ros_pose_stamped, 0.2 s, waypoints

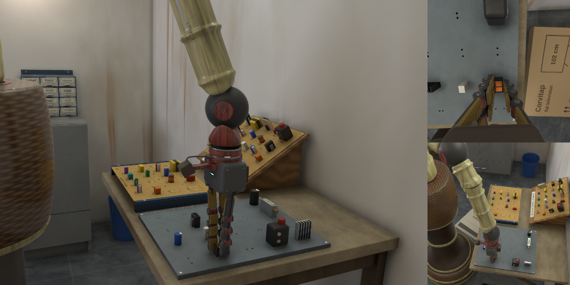R 374 -459 27, 0 -1 -100, -31 -95 0, 17. Camera -152 -984 412, 67 71 -23, 73 -68 4
pose: {position: {x: 0.3737, y: -0.4591, z: 0.0268}, orientation: {x: 0.988, y: -0.156, z: 0.002, w: 0.002}}
gripper: {position: 0.0169}

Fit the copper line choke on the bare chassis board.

pose: {position: {x: 0.3885, y: -0.4183, z: 0.0675}, orientation: {x: 0.995, y: -0.097, z: 0.000, w: 0.002}}
gripper: {position: 0.0091}
